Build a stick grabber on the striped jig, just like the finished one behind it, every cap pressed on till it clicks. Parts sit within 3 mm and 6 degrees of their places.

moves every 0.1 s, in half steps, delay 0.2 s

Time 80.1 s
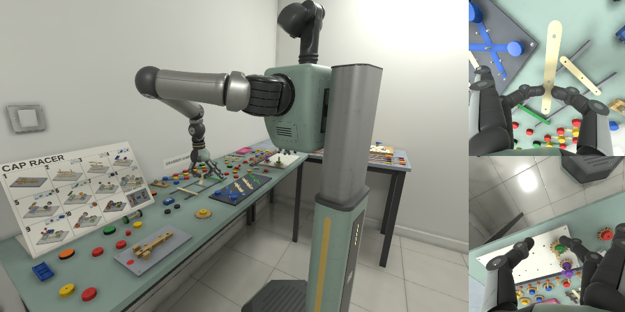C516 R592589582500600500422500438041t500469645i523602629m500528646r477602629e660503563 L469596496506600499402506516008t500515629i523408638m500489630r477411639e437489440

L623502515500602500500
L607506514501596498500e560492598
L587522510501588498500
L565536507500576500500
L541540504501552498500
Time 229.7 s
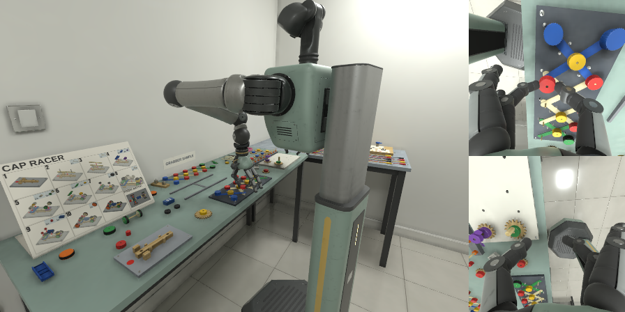C516 R592589583500600499583500445051t500465645i523600631m500533647r477602629e660503563 L510603487503600498417504555022t500521643i523423645m500481645r477419644e447500462

L499510497
L499512497
L501512498
L501512498
L501512498
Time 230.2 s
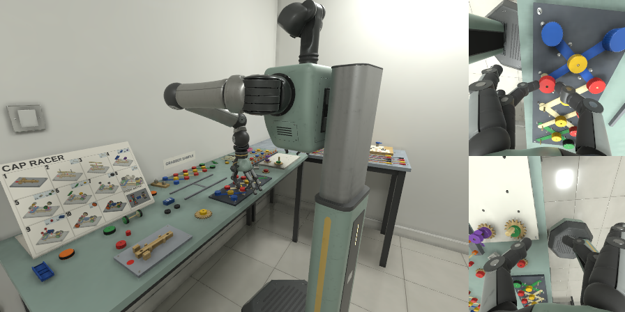C516 R592589583500600499583500445051t500465645i523600631m500533647r477602629e660503563 L510606487503600498417504555022t500521643i523423645m500481645r477419644e447502462

L501512496
L501510496
hold
hold
hold
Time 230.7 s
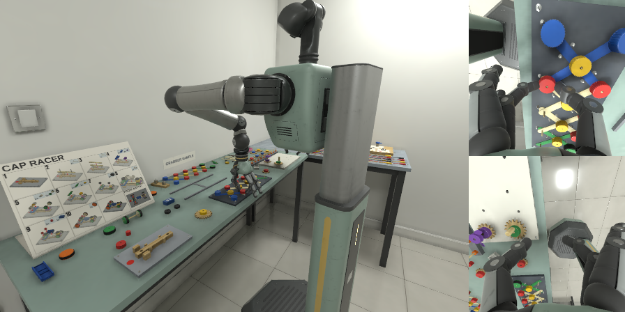C516 R592589583500600499583500445051t500465645i523600631m500533647r477602629e660503563 L510609487503600498417504555022t500521643i523423645m500481645r477419644e447504462

L501512498
L501520498
L501526498
L499530496
L501530496
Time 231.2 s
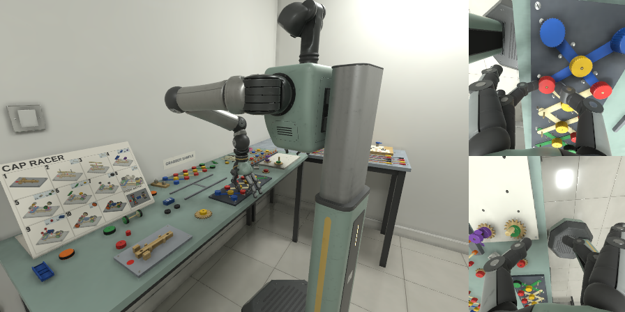C516 R592589583500600500583500445051t500465645i523600631m500533647r477602629e660502563 L510610488503600499417503555022t500519642i523423645m500480645r477419644e447505463

L502528494
L502524494498500499500
L502518494
L502512494
L502504494e505496506
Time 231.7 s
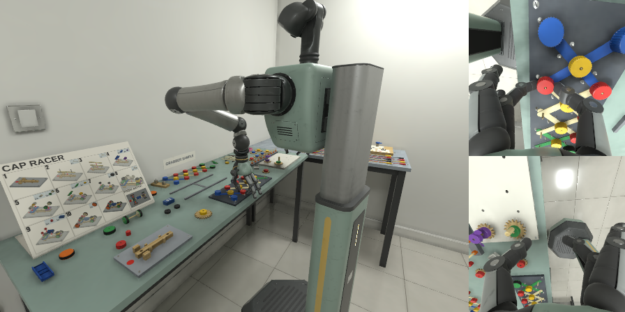C516 R592589583500600499583500445051t500465645i523600631m500533647r477602629e660503564 L509610488503600499417503555021t500518641i523423645m500479645r477419644e447505463

L502498494e503490505
L501494496e501494503
L499492496
L499490497
hold
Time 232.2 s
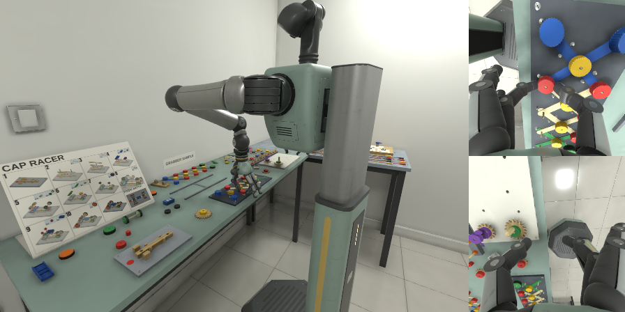C516 R592589583500600499583500445051t500465645i523600631m500533647r477602629e660503563 L510609487503600498417504555022t500519642i523423645m500480645r477419644e447504463

hold
hold
L501502498t500481492m500531486
L501504496t500500499m500501500
L501504496t500501500m500500501
L501502498m500500499
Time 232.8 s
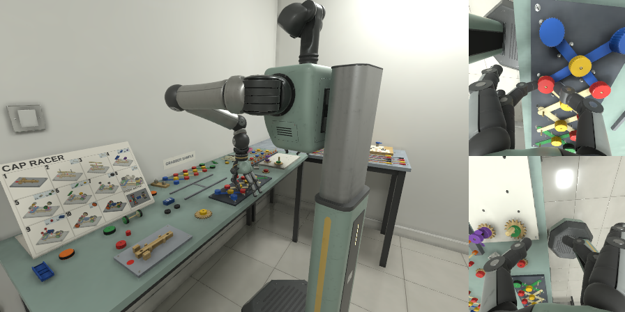C516 R592589583500600499583500445051t500465645i523600631m500533647r477602629e660503563 L509609488503600498417504555023t500520642i523423645m500479646r477419644e447503463

Lt500500499
Lt500501500m500500499
Lt500504500i500498499m500496500r500499499
L499498497t500507502i500488494m500494501r500489493
L499488497t500508502i500483491r500486492
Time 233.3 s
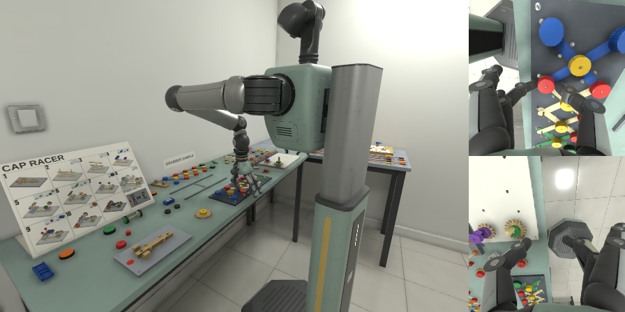C516 R592589583500600499583500445051t500465645i523600631m500533647r477602629e660503563 L510609488503600498417504555031t500524642i523422645m500475646r477419644e447504463

L497472495t500505502i500484490r500487491
L490450486500492500500t500503501i500487491r500488491
L477434474500482500500i500491493r500493494
L448436452500470500500i500494495r500492493
L421450430500460500500i500497497
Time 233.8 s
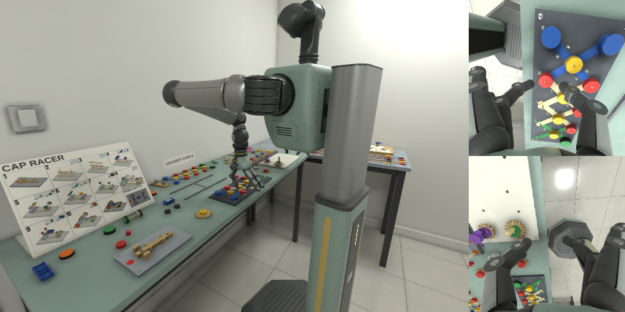C516 R592589583500600499583500445051t500465645i523600631m500533647r477602629e660503563 L507599485503600498413503550041t500530645i523400632m500471646r477403634e444497458

L406470412500454500500e447474341
L397486405500454500500i500497497e465490324
L395494405500454500500r500496496e481502306
L397500405500454500500e505514303
L395500405499454502500e527520310
